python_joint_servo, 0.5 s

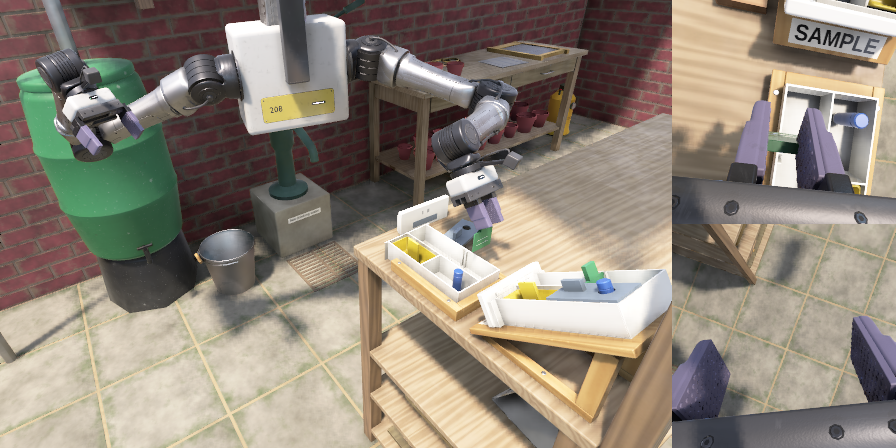R joints -34 61 76 134 -70 94 -17, 273 -447 307, 49 42 -76, 68 -73 4, 94. L joints 72 42 -75 97 -139 80 70, 648 243 142, 60 15 -79, 25 -97 0, 23. Torso joints 290. Base. Camera 1256 -259 624, -81 24 -54, 32 95 -6
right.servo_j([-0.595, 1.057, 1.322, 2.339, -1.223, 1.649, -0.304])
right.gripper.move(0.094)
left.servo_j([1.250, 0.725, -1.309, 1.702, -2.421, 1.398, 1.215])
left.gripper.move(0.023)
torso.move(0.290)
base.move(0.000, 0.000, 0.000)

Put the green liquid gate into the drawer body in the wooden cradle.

left.servo_j([1.224, 0.663, -1.324, 1.760, -2.473, 1.474, 1.316])
left.gripper.move(0.000)
